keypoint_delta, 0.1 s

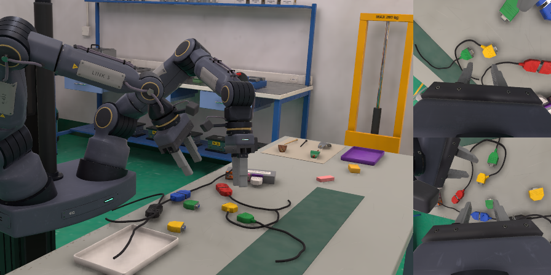R -22 358 1205, 48 86 15, -34 34 -88, 50. L 102 402 1213, 6 97 -25, -21 26 94, 43. Camera 480, 1 23 97, 100 -4 0

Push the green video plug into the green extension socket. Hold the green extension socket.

R490540529514505463515484456 L510505456518498525471512521
